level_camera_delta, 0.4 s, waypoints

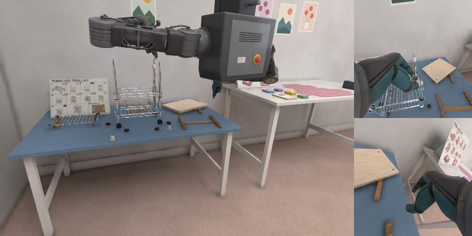R 300 360 1521, -5 100 4, 39 -2 92, 25, tips 15 19 124, 15 75 126, 6 44 74, -10 40 66. L -134 58 1296, 41 89 20, 42 1 -91, 8, tips 15 -30 125, 16 -61 126, 6 -45 62, -10 -43 56. Base. Camera 529, 1 34 94, 100 -2 0

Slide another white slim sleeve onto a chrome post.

R500500500500500500499t500500500i500500500m500500499r500500499 L518507518500500500492t501487496i502511496m500500501r500500500 B500500500
